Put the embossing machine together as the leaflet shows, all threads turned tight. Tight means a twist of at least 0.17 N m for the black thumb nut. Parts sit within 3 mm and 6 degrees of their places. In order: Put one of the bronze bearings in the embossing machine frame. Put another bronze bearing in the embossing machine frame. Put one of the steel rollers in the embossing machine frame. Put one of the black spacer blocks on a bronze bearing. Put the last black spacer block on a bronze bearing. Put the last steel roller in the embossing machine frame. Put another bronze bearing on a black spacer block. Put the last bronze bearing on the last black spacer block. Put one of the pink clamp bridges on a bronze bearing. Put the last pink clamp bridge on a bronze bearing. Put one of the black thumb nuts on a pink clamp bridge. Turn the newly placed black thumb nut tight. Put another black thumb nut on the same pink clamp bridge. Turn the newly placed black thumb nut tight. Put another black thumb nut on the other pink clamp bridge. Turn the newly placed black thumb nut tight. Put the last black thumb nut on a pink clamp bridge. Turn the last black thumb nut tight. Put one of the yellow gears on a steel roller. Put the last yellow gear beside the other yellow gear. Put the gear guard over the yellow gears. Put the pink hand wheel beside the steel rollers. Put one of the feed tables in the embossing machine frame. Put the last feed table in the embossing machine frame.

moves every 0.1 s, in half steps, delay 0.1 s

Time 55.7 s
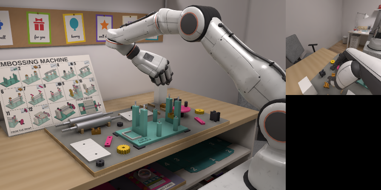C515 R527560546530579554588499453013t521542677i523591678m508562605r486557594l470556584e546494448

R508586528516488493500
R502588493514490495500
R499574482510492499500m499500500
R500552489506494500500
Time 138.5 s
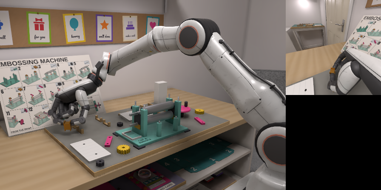C515 R436586467502583444400501498007t524546654i525585656m509564589r486560580l469559572e545502440

R486510500473478498500
R489516500479484498500
R493522498484490498500
R497516497
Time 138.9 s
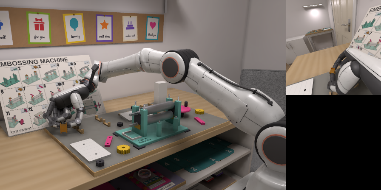C515 R433588467512572432401500483007t524546654i525585656m509564589r486560580l469559572e534525451

hold
hold
hold
hold
R503498503500506503500
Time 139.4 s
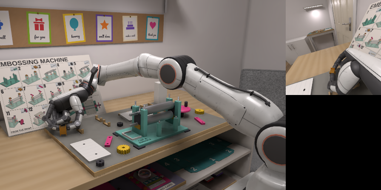C515 R433590466513570430402500482007t524546654i525585656m509564589r486560580l469559572e533530452

R503500506501512504500
R504500504
R503502500501504501500
hold
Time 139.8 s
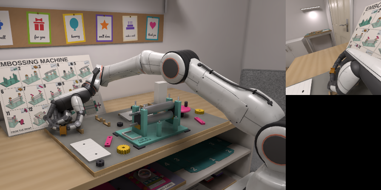C515 R433590467508571430401499488007t524546654i525585656m509564589r486560580l469559572e535526452

R501498499500500500500
hold
hold
Rt501505499
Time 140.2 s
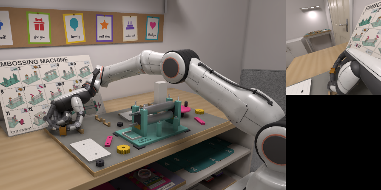C515 R433591467507571430401499488007t524546654i525585656m509564589r486560580l469559572e535525451

Rt500502499i500498499
Rt500499500i500501500
hold
Rt500498500i500502500
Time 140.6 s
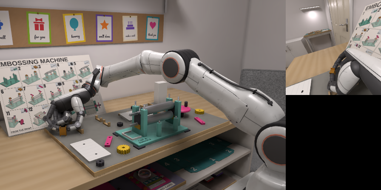C515 R433591467507571430401499488009t524544655i525586657m509564589r486560580l469559572e535525451

Rt500498500i500502500
Rt500495500i499506500m500500502r500499501l500499501
Ri499506500m500499508r500500505l501498505
Rt500498500m500499508r500498505l500498504
Rm500500509r500498510l501498508
Rm500500508l500499505
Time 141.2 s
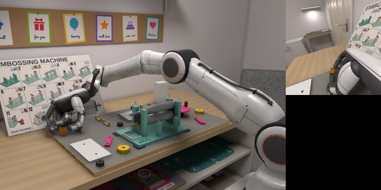C515 R433591467507571430401499488017t524539655i524593657m509563596r486559584l469557576e535525451

Rm500499507r500499506l500500504
Rr500500503l500500502
Rr500500503l501499503
R504494499m500500501l501499503
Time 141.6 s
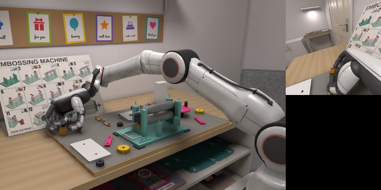C515 R433591467507571430401499488016t524540655i524593657m509562604r486557592l469556582e535525451

R504476499500502500500
R503454500500508500500
R504446502500522500500
R508448500500534500500
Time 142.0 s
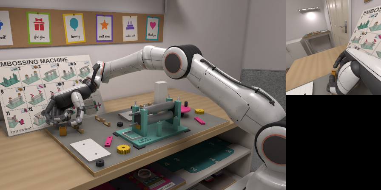C515 R432585467504571430400499493016t524540655i524593657m509562605r486557594l470555584e536522450

R511446500501542501500
R510442499501548501500
R511440497501552499500
R513436496501556499500
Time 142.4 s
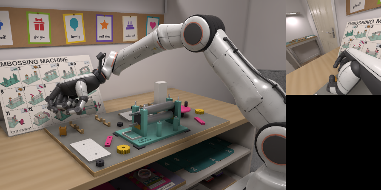C515 R433573467480571432404499526016t524540655i524593657m509562605r486557594l470555584e548500440

R511432495501560499500
R510432493501558499500
R510434493503556500500
R507444493503548500500
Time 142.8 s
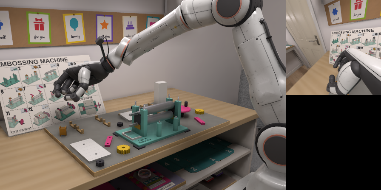C515 R433559467453571447424500565016t524540655i524593657m509562605r486557594l470555584e563482422

R504452493501540499500
R503462497501532499500
R503466497501526499500
R502474496501522499500
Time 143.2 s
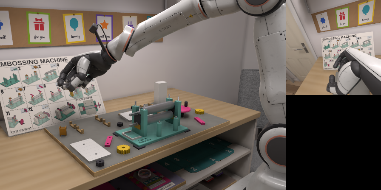C515 R434549468440571463447499585016t524540655i524593657m509562605r486557594l470555584e574476410

R502476496500518500500
R503480497500514500500
R503480497500514500500
R501484499500514500500
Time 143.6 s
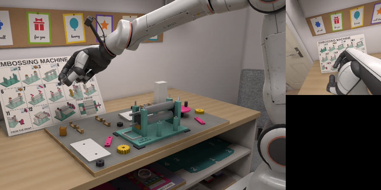C515 R434545467436571471459499591016t524540655i524593657m509562605r486557594l470555584e577475406

R501484499500512500500
R503484497500512500500
R503482497500514500500
R503482497500514500500
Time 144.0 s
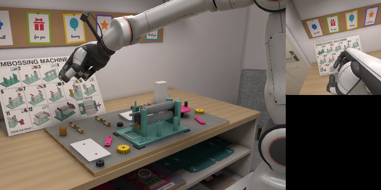C515 R433541467433571478468499595016t524540655i524593657m509562605r486557594l470555584e579474404

R501480499500514500500
R503478497500518500500
R503476497500522500500
R503476497500526500500
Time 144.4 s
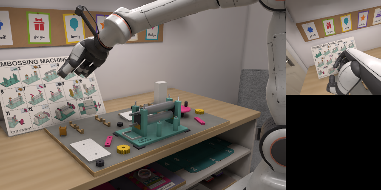C515 R433537467431571486480499598016t524540655i524593657m509562605r486557594l470555584e580474402

R503482500501530499500
R501506499501534499500
R502532496500540500500
R500552494499548501500
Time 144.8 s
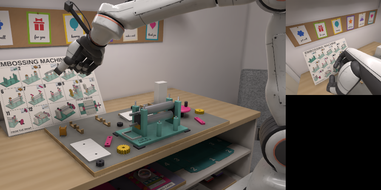C515 R433537467430571503504499600016t524540655i524593657m509562605r486557594l470555584e579474401

R499560493500554500500
R497566491500558500500
R497566491500558500500
R496570493499560499500
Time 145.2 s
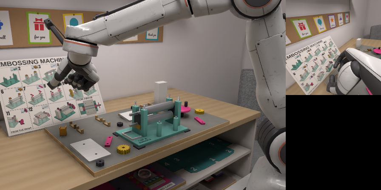C515 R433549467436570531543500590016t524540655i524593657m509562605r486557594l470555584e564478401

R494572494499560499500
R494572494499560499500
R497566494500556500500
R497562494500552500500
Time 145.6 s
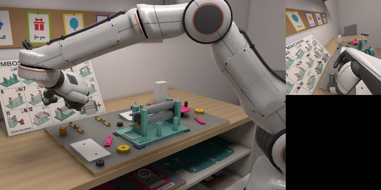C515 R433563468456570556578500562016t524540655i524593657m509562605r486557594l470555584e540491401

R497560497499550499500
R496556498499546499500
R496550498500540500500
R499548499499530501500
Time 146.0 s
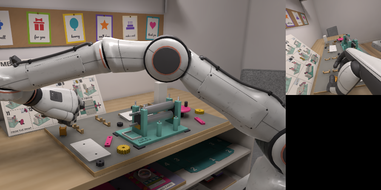C515 R433575468479570568595499530016t524540655i524593657m509562605r486557594l470555584e520513402

R500544500497520500500
R503530500499510499500
R503514500500502500500
hold
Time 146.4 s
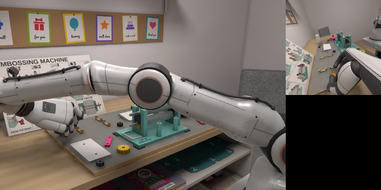C515 R433583468488570570599499517016t524540655i524593657m509562605r486557594l470555584e511530404

hold
R501518499500502500500
R503536500
R503542500
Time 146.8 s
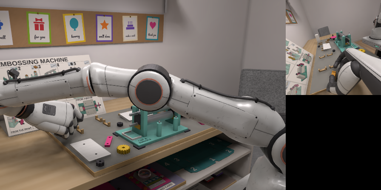C515 R433586468489570570599499516016t524540655i524593657m509562605r486557594l470555584e511531404

R503530500499500501500
R503516497
hold
R503502500500500500500
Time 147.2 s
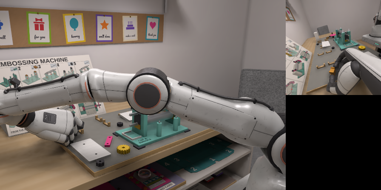C515 R433591468489571570599500516016t524540655i524593657m509562605r486557594l470555584e510533404

Rt500503500i500497500
R503500500t500505500i501495500
Ri501495500
Ri501494500
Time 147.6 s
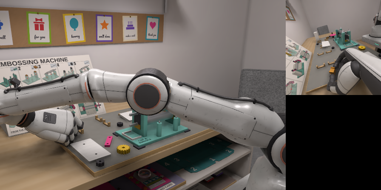C515 R433591468489571569599500516011t524543654i525590657m509562605r486557594l470555584e510533405

Rt500502500i500495500
Ri500494500
Rt500499500i500498499
Rt501502498i501497497m500500498r500500497l500500498
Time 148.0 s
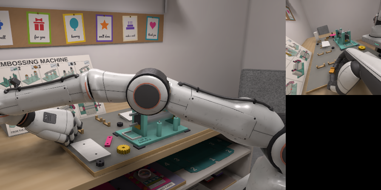C515 R433591468489571569599500516008t524545655i525586658m509562605r486557594l470555584e510533405

Rt501505497i501495496m500499495r500500496l501500496
Rr500500496l501501496
Rt500507498i501494498m500500495r500500496l501501496
Rm500500495r500500496l500501496
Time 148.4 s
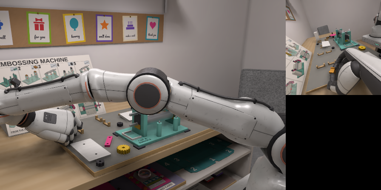C515 R433591468489571569599499516007t525545654i525585656m509561600r486557590l471556580e510533405

Rr499500496
Ri501493498m500500496r499501496l500501497
Rm500500496r500501496l500501497
R503494500
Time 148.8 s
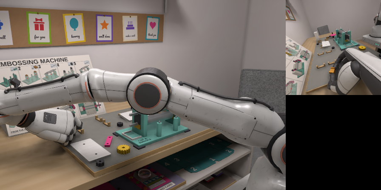C515 R433592468489571569599499517006t524546654i525585657m509561595r486558585l470557576e510533405

R503474500497500500500m500501496r500501496l500501497
R503446503492498500500t501505498i501495497
R504422504484494498500i501494497r499501497l500501498
R504414504477492497500m500502498r499502498l500501499
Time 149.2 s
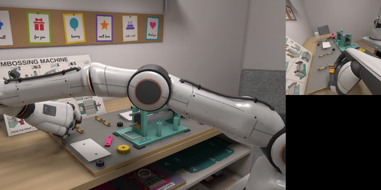C515 R433584468488574566598500518007t524545654i525585657m509562591r486559581l469559573e511531405

R504422504476492495500
R506436506480494494500t501506498r500502499
R517438509480494494500
R536430515475492494500
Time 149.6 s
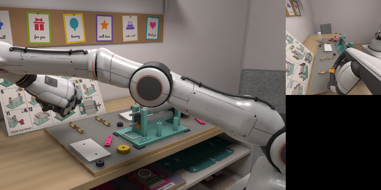C515 R433569468488585551597499524008t524545654i525585657m509564589r486560579l469560572e512530408

R556430521473490492500
R569450520473490492500
R575466520476492492500
R586472526473492492500
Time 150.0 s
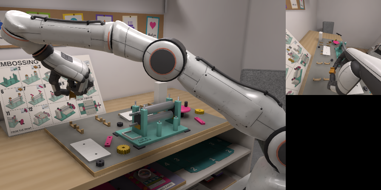C515 R445557471490594532595500531008t524545654i525585657m509564589r486561579l469560572e520515412

R601478530466490488500
R615484536464488485500
R615492536465486484500
R614498535464488482500
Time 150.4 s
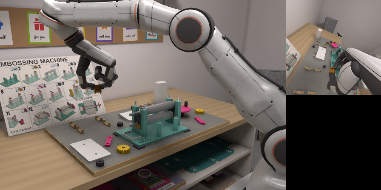C515 R467553477496600507592501539008t524545654i525585657m509564589r486561579l469560572e536497417

R615500536464488479500
R615500536466488480500
R614500535466488480500
R614502535465486478500
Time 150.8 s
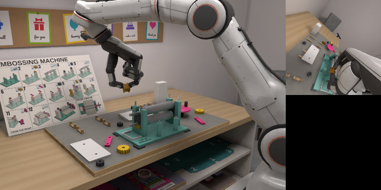C515 R493553483510598480587501548008t525545654i525585657m509564589r486561579l469560572e548490422

R611504535467486477500
R612506536468486475500
R612510536468486475500
R605516532469486474500
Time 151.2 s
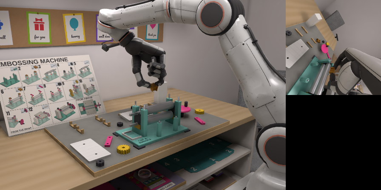C515 R518553490528586458582502557008t525545654i525585657m509564589r486561579l469560572e555488427

R591526529474488475500
R565538521478490480500
R528546509488494487500
R504538502495496491500
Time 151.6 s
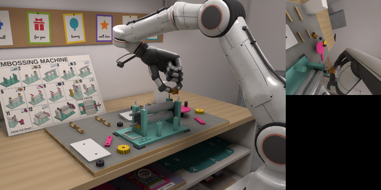C515 R536559494543571445578502563008t525545654i525585657m509564589r486561579l469560572e557489433

R500516500
R500502500
Rt500505498
Rt500503499i501496498
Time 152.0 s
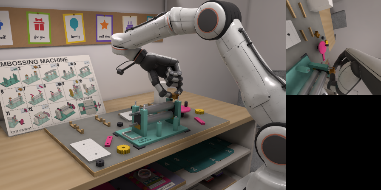C515 R536563494545569444577501564008t525545654i525585657m509564589r486561579l469560572e556491434

Rt500502500i501497499m500499502r500500501l501499501
Rm500499503r500499502l501499502
R503500500503498497500t500503499m500499503r500499503l501499503
R501502501503496494500m500500503
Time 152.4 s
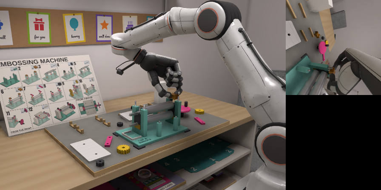C515 R536563494546570445577500564008t524544655i526585657m509563591r486560581l469559573e556491434

R500504500
R501506499501500499500
R504506499
R501506499
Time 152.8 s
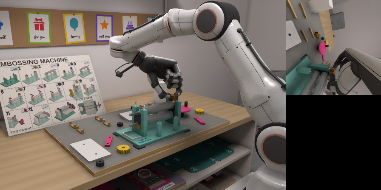C515 R536564495549569446576497565008t524544655i526585657m509563593r486560583l469558575e555492434

R501506499
R503504500
R503502500
hold
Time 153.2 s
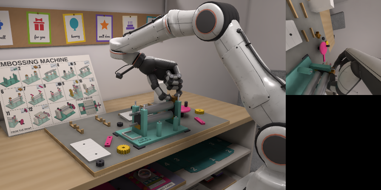C515 R536565495548569446576497565008t524544654i526585657m509563593r486560583l469558575e554492435

hold
Rt500502499i500498499
Rt500501500i500499500
Rt500499500i500501500
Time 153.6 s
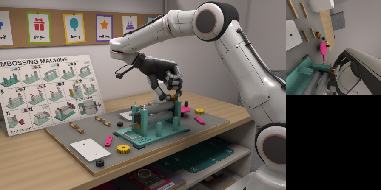C515 R536566495548569446576497565008t524544654i526585657m509563593r486560583l469558575e554492435

Rt500498500i500501500
Rt500498500i500502500
Rt500497500i500502500
Rt500495500i499507499m500499503r500499502l500499502
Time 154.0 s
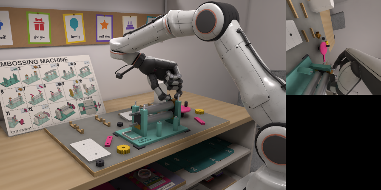C515 R536566495548569446576497565011t524543654i525587657m509563593r486560583l469558575e554492435

Rt500497500m500499507r500498506l499500504
Rm500500508r500498506l501498507
Rm499500507r500499506l501498506
Rm499500505r500499504l501498504
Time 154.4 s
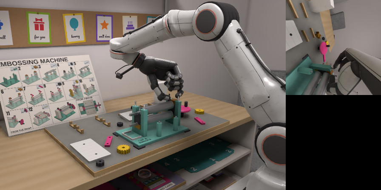C515 R536566495548569446576497565017t524539654i525593656m509562601r486558589l469557581e554492435

Rt501501500r500500503l500500502
Rm500500502r500500503l500500502
Rt500501500
R503494500
R503478506500498500500
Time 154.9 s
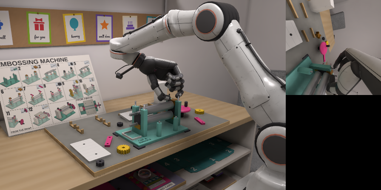C515 R536565495548569446576497565016t524540654i525594656m509562605r486557593l469556585e554492435

R505458517500494500500
R509446541501488501500
R513444568500482503500
R517456587499478501500
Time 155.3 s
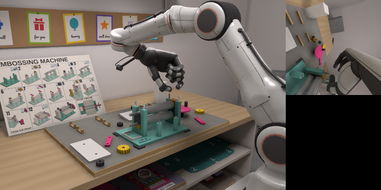C515 R538556502551570450571498570016t524540654i525594656m509562605r486557594l469556585e555492435

R519472598500476500500
R519506598501474501500
R519538592501474501500
R515570577501474501500i500499500
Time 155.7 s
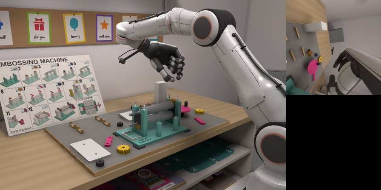C515 R542554524559569458558500582016t524540654i525594656m509562605r486557594l469556585e555496441

R513588563503474503500
R509590547504476504500
R506584535504480504500
R504568524504484504500
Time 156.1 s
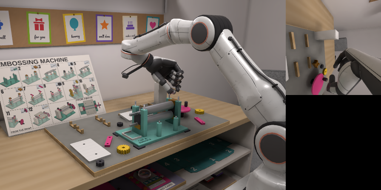C515 R544572537565569469543501590016t524540654i525593657m509562605r486557594l469556585e554500446

R503552511503490503500
R500528503
hold
hold
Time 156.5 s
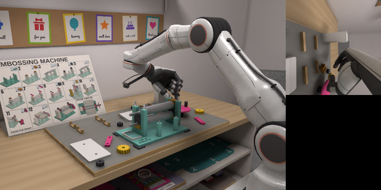C515 R545582540566570473537501593016t524540654i525593657m509562605r486557594l469556585e554501448

hold
R503514497
R503530497
R503540500
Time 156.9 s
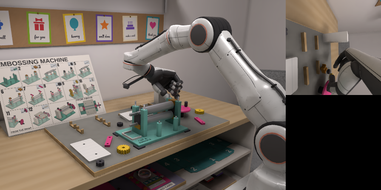C515 R545584540566570473537500593016t524540654i525593657m509562605r486557594l469556585e554501447

R500540500501498501500
R501532499
R503524497
R501512499
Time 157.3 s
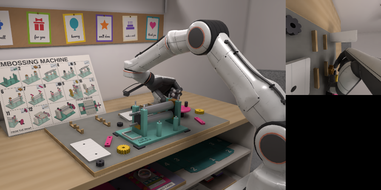C515 R545592540566571474537500593016t524540654i525593657m509562605r486557594l469556585e553503449

hold
hold
R501498499t500502500i500497500
Rt500504500i500495500
Ri500495500
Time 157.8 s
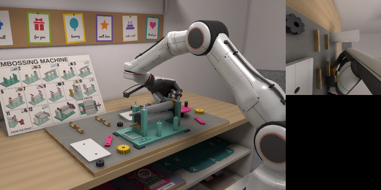C515 R545593540566571474537500593015t524541654i525593657m509562605r486557594l469556585e553503449

Rt500503500i500495500
Rt501502500i501495500
Rt501502500i501495500
Rt500498500i500499499
